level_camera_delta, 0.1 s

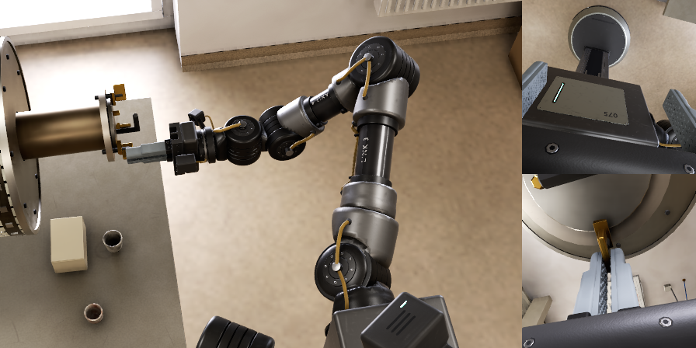R -186 1392 848, -98 0 -18, 0 100 -2, 6. L 3 1099 295, 0 100 0, -18 0 98, 110. Camera 2668, 3 86 50, 100 -4 0

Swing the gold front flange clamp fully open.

R500500500502501501494 L500500500
